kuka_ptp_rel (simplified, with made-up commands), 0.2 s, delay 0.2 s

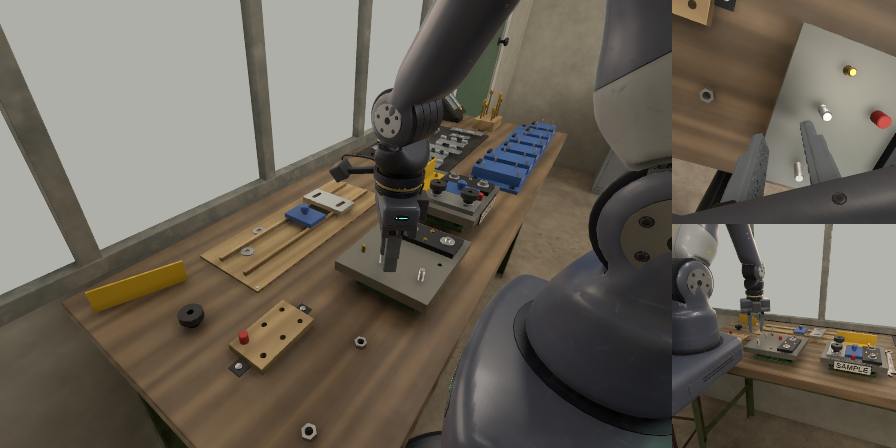R joints 12 30 123 0 27 -46, 335 -56 98, 0 0 -100, 57 -82 0, 32. Torso joints 535. Base. Camera 157 352 438, 48 -69 -54, -81 -58 2

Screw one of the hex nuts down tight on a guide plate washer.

PTP_REL {A1 -6.91, A2 2.98, A3 0.89, A4 0.47, A5 -3.91, A6 -1.44}
